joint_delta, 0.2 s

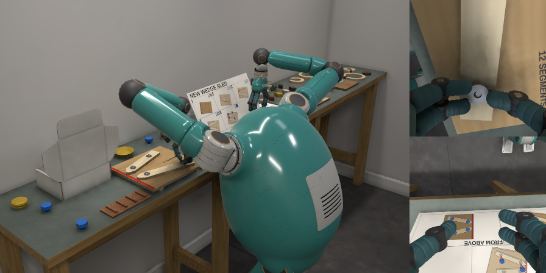R joints 137 119 -99 127 111 -99 -54, 318 -398 168, 0 0 -100, 0 100 0, 49, tips 0 -34 146, 12 32 147, -12 32 147. L joints 131 42 -104 110 -70 63 70, 402 9 42, 0 0 -100, 96 -27 0, 15, tips 0 18 130, 12 -14 131, -12 -15 131. Torso joints 434. Base. Camera -727 1209 865, 59 -70 -40, -76 -64 0

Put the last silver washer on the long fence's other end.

R500500500500500500500501t500500500i500500500m500500500 L496497498498496497501485t500496498i500503499m500503499 B500500500
